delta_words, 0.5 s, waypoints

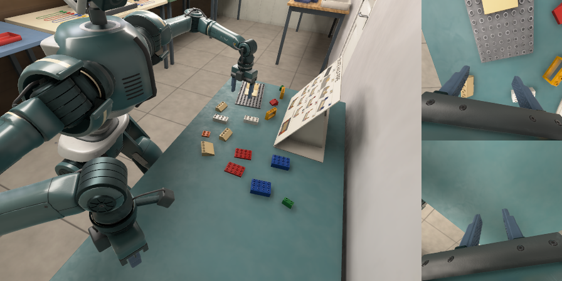R -135 480 207, 0 100 0, 61 0 -79, 39. L 174 554 985, 1 100 1, 77 -1 -63, 81. Base. Camera 632, 4 66 75, 100 -5 0

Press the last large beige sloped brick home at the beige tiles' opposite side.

R right 0 L left 86 down 5 near 175 cw 24 tipleft 1 B500500500
